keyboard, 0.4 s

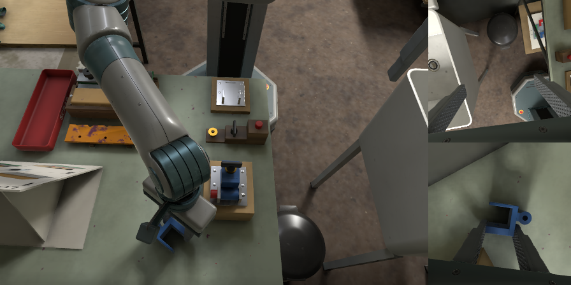R -55 620 128, -7 99 -11, -80 1 60, 48. L 395 356 331, 0 100 0, -100 0 9, 128. Base. Camera 1451, 3 88 48, 100 -4 0

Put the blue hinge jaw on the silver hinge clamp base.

R> a28 r4 w60 q15 x10
